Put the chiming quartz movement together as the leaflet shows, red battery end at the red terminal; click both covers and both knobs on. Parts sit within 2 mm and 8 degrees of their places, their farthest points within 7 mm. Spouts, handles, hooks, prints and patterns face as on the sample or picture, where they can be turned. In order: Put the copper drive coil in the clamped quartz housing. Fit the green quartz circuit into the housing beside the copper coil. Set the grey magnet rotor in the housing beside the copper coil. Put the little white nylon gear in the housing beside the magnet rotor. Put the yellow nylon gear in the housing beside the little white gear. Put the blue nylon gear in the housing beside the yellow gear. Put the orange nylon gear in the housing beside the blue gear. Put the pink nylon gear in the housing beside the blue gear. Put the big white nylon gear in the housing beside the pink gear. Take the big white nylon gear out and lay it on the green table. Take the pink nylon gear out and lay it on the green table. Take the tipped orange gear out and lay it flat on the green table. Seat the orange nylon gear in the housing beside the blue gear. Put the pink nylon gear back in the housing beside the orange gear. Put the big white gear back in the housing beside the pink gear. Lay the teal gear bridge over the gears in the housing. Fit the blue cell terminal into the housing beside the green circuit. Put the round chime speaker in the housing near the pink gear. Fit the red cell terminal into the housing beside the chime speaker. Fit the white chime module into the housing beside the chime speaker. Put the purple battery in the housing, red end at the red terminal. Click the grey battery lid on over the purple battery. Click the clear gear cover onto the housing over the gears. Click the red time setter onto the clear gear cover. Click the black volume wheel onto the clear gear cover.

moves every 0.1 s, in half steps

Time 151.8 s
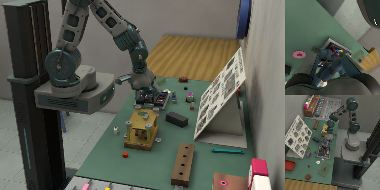C524 R503647570509589544535456583004t500486657i477500598m500509657r479500624e450536534

hold
hold
Rm500501500
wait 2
R501500502
R502498503499498503500
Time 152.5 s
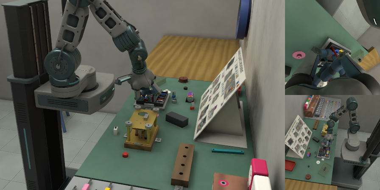C524 R503647570510589545535455582005t500486657i477500598m500510657r479500624e450536534

R503498505
R504498503499498503500m500499500
R504498503499496503500
R504498503
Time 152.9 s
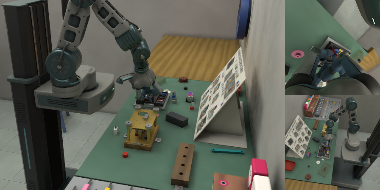C524 R503646570507589545534456583004t500486657i477500598m500509657r479500624e451536534

R505498504499498503500
R502498503499498503500
R504498503t500501500
R504498503499498503500m500501500
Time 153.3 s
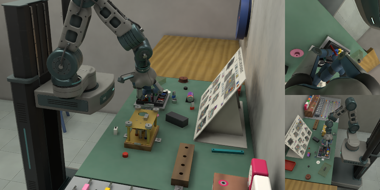C524 R504646571505590544534457584003t500487657i477500598m500509657r479500624e453537534

R503498505499496503500
R503500505
hold
Rt500499501
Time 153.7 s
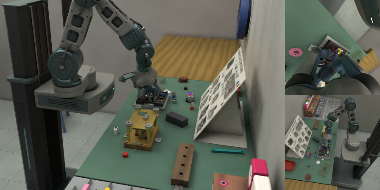C524 R504646572503590544533457584003t500487657i477500598m500510657r479500624e454537534

Rt500498501
Rt500497501m500499500
hold
hold
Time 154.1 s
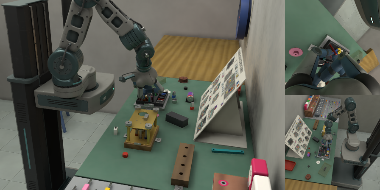C524 R504645572503590544533457584005t500485658i477500598m500509657r479500624e454537534

Rt500499500
Rt500501500
R501500502497502502500
R501502502489504501500t500501500m500501500
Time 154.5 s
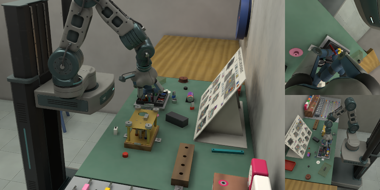C524 R504646572503590542534459585003t500487657i477500598m500509657r479500624e454537535

R501502502485504502500t500501500
R502502503483506503500
R502504503483506503500t500499500
R502504503483506503500t500498501
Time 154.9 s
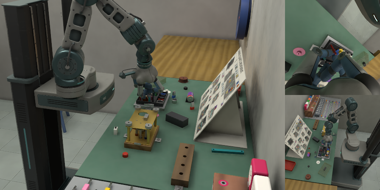C524 R505646572503595531538470588003t500488657i477500598m500510657r479500624e453536537

R501502502488506502500
R502502499493504499500t500497501m500499500
R501504497498502497500
hold
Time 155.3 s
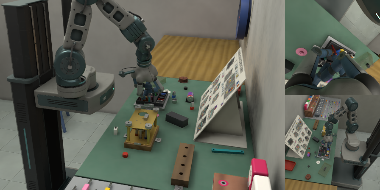C524 R505646571504596527540474588004t500486657i477500598m500509657r479500624e452535538

R500504500501500497500
R500504500500502496500
R499504498t500500501
Rt500501500
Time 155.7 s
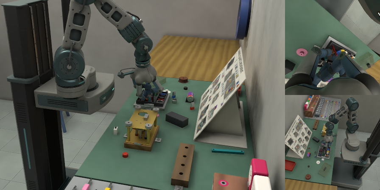C524 R504647571506596527540473587004t500486658i477500598m500509657r479500624e451535538

Rt500502500m500501500
hold
Rt500501500
Rt500499500
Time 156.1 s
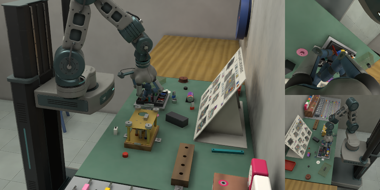C524 R505647571507596527540473587003t500488657i477500598m500510657r479500624e451535538

Rt500498500
hold
Rt500498501
Rt500498501m500499500
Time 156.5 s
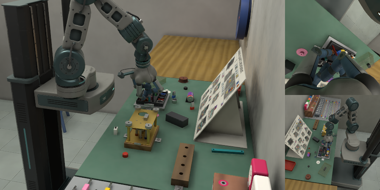C524 R505647571506596527540473587005t500486657i477500598m500510657r479500624e451535538

hold
Rt500499501
Rt500501500
Rt500502500
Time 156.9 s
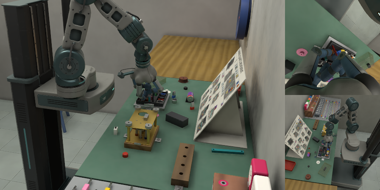C524 R504647571506596527540473587004t500486658i477500598m500509657r479500624e451535538

hold
Rm500501500
Rt500499500
Rt500498500
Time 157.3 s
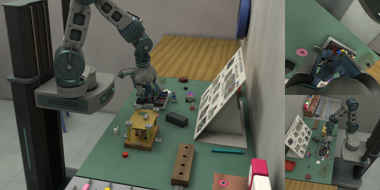C524 R505647571506596527540473587003t500487657i477500598m500510657r479500624e451535538

hold
Rt500498501
Rt500498501
R501500502502500499500t500499501m500499500
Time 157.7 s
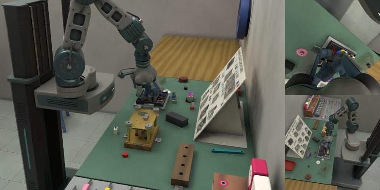C524 R505647571506596527540473587005t500485658i477500598m500510657r479500624e451535538

R500500500t500501500
R499500498503500498500
R501500497508498498500t500502500
R503500496510496497500t500501500
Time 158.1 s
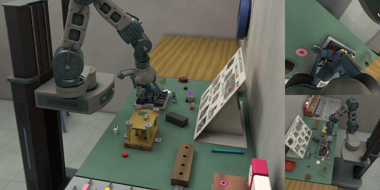C524 R505647571508595531539469587003t500487657i477500598m500509657r479500624e450535537

R503500496511496496500
R501500497511496496500t500499500m500501500
R500500496512496498500
R503500496511496499500
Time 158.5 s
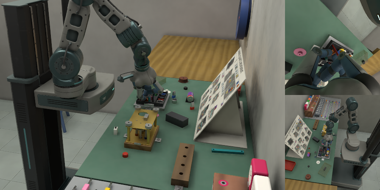C524 R505647570509592539536461585004t500487657i477500598m500510657r479500624e451536536

R503500498506494499500
R503500501501492502500
R503500501499490503500
R503502501498490501500m500499500
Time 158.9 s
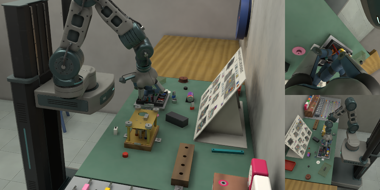C524 R505647570506591540531460586004t500486657i477500598m500510657r479500624e453536535

R503502501498492501500
R503502501499492503500
hold
R500500500500498500500
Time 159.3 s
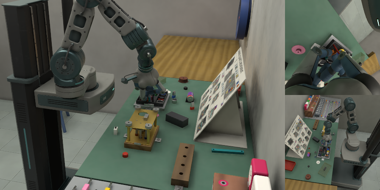C524 R506647570503592540527461588003t500487657i477500598m500509657r479500624e456537535

hold
hold
hold
Rm500498499
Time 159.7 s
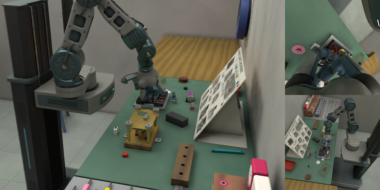C524 R506647570503592540527461588003t500487657i477500598m500509657r479500624e455537535

hold
hold
hold
Rm500499499
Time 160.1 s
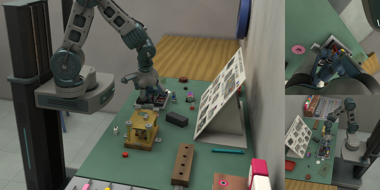C524 R506647570503592540527461588002t500486657i477500598m500508656r479500624e455537535

hold
Rm500499499
Rm500499499
Rm500499499
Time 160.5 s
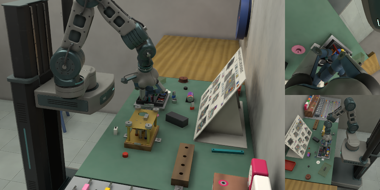C524 R506647570503592540527461588001t500486657i477500598m500507655r479500624e455537535

Rm500499499
hold
hold
Rm500500501
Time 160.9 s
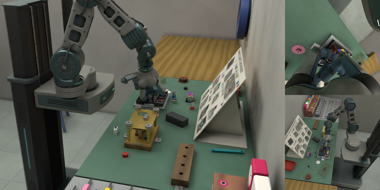C524 R506647570503592540527461588001t500486657i477500598m500506655r479500624e455537535

hold
Rm500501501
hold
hold
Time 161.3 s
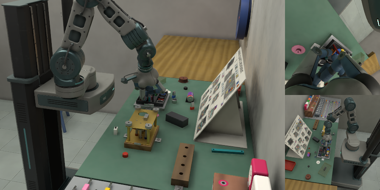C524 R506647570503592540527461588002t500486657i477500598m500507656r479500624e455537535

hold
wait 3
R500500500497500502500
R498500501494502506500
R499500503492502507500
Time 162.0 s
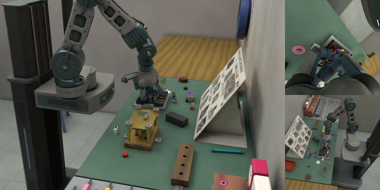C524 R505647570502592538528463589002t500486657i477500598m500507656r479500624e456537535

R499500503494502506500
R499500503495502503500
R498500501497502502500
R498502501497502502500
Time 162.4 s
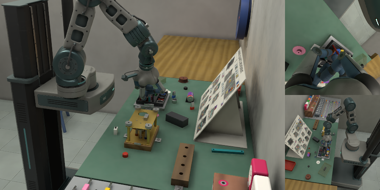C524 R505647571500594534530467589002t500486657i477500598m500507656r479500624e456536536

R499502503496504500500
hold
hold
hold
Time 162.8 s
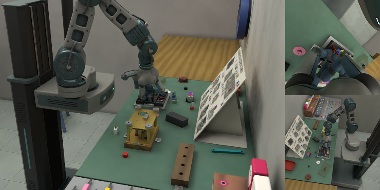C524 R505647571500595533532469590002t500486657i477500598m500507656r479500624e456536537

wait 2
Rm500499499
hold
Rm500499499
Rm500499499
hold
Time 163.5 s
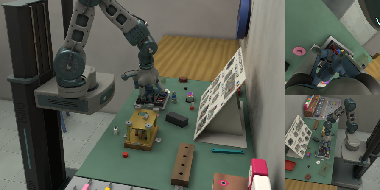C524 R505647571500595533532469590001t500486657i477500598m500506655r479500624e456536537

hold
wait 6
R499498498
R500496496
R501492493
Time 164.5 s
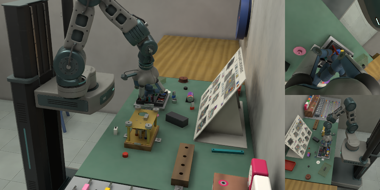C524 R505647571500595533532469590001t500486657i477500598m500506655r479500624e455536537

R501488493
R501484493
R500482491
R500478491
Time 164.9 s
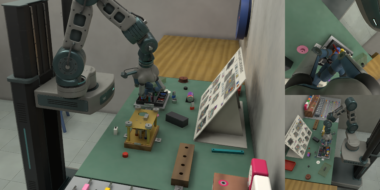C524 R505644569500595533532469590001t500486657i477500598m500506655r479500624e453535536

R500476491
R499474489
R497476486
R495480480
